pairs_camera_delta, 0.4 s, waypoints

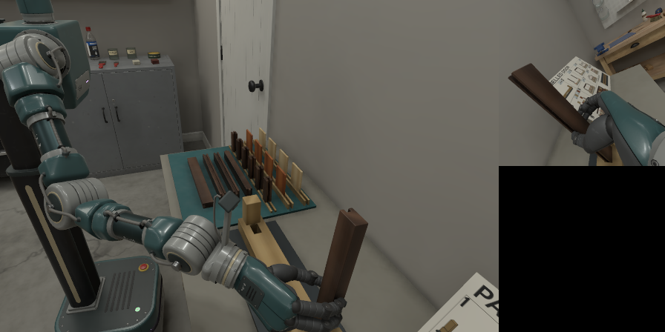R 119 195 445, 91 18 37, 25 46 -85, 27, tips 15 25 124, 24 67 125, 6 67 125, -10 43 56, -22 42 51. Base. Camera 571, 1 -86 -51

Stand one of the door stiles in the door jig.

position x=-7 y=+16 z=+4 rotation rx=+1.1 ry=+0.4 rz=-2.1 grip=-15 thumb thumb_x=+1 thumb_y=+18 thumb_z=-5 index index_x=-1 index_y=-9 index_z=-2 middle middle_x=+0 middle_y=-9 middle_z=-3 ring ring_x=+0 ring_y=+0 ring_z=+0 little little_x=+1 little_y=-1 little_z=+1 | base forward=+0 left=+0 turn_left=+0.0
